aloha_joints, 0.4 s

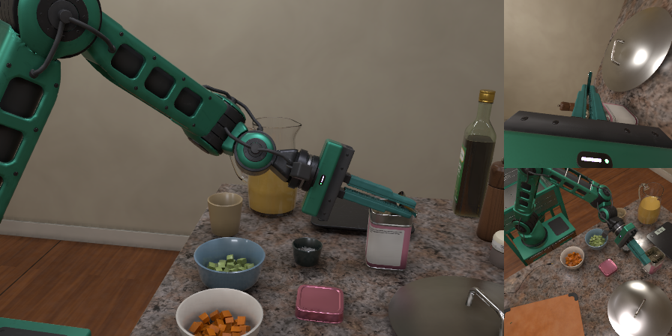R joints -39 22 8 112 47 -17 109, 924 261 145, 96 1 -29, -29 -18 -94, 7. Camera 787 -543 491, -15 93 -34, 99 16 1
[-0.678, 0.381, 0.142, 1.955, 0.819, -0.291, 1.903, 0.05]

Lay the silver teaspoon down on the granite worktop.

[-0.698, 0.342, 0.152, 1.951, 0.835, -0.220, 1.841, 0.00]
